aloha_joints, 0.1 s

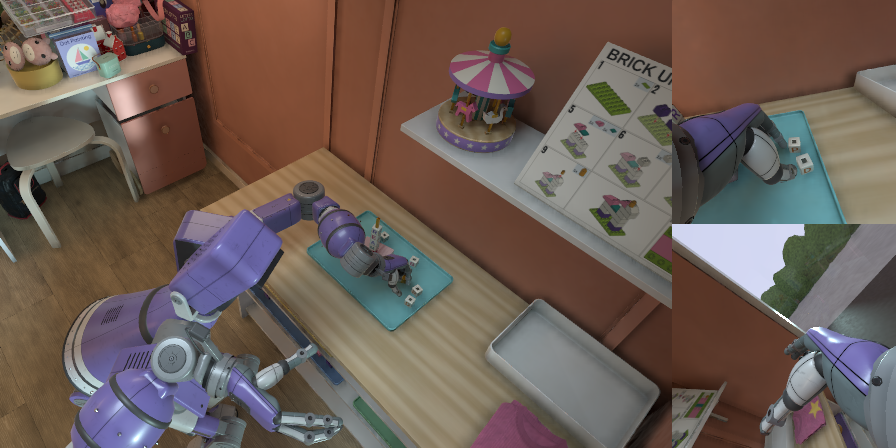R joints 68 120 33 129 -99 69 -22, 444 -263 1230, 90 44 -6, 43 -90 -10, 96, tips 15 -12 123, 21 106 124, 4 106 125, -13 107 122. L joints 124 53 -77 115 42 -100 120, 624 238 815, 38 -15 -91, -51 -85 -7, 17, tips 15 -24 124, 15 -69 126, 6 -43 74, -10 -41 66. Torso joints 185. Base. Camera 467 -566 1922, -4 68 -74, 99 11 5
[2.166, 0.920, -1.338, 2.012, 0.741, -1.738, 2.099, 0.18, 0.015, -0.024, 0.124, 0.015, -0.069, 0.126, 0.006, -0.043, 0.074, -0.010, -0.041, 0.066, 1.183, 2.093, 0.575, 2.246, -1.736, 1.202, -0.386, 1.00, 0.015, -0.012, 0.123, 0.021, 0.106, 0.124, 0.004, 0.106, 0.125, -0.013, 0.107, 0.122, 0.185, 0.000, 0.000, 0.000]

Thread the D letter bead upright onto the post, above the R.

[2.146, 0.891, -1.349, 1.974, 0.714, -1.718, 2.104, 0.18, 0.015, -0.024, 0.124, 0.015, -0.069, 0.126, 0.006, -0.043, 0.074, -0.010, -0.041, 0.066, 1.182, 2.093, 0.575, 2.246, -1.737, 1.202, -0.386, 1.00, 0.015, -0.012, 0.123, 0.021, 0.106, 0.124, 0.004, 0.106, 0.125, -0.013, 0.107, 0.122, 0.185, 0.000, 0.000, 0.000]
